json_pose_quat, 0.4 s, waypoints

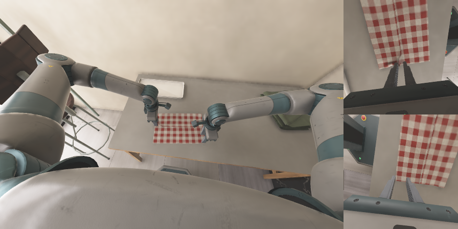R 390 -141 50, 0 -1 -100, 99 12 0, 38. L 449 157 48, -1 0 -100, -99 -12 1, 18. Base. Head 8 58. Camera 124 10 696, 52 7 -85, 14 -99 0
{"right": {"position": [0.390, -0.141, 0.050], "rotation": [0.003, 0.665, 0.747, -0.004], "gripper": 0.038}, "left": {"position": [0.449, 0.157, 0.048], "rotation": [0.002, 0.747, -0.664, -0.002], "gripper": 0.018}, "base": [0.000, 0.000, 0.000], "head": [0.140, 1.012]}

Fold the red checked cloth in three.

{"right": {"position": [0.389, -0.141, 0.050]}, "left": {"position": [0.460, 0.161, 0.022], "rotation": [0.001, 0.748, -0.664, 0.000]}}
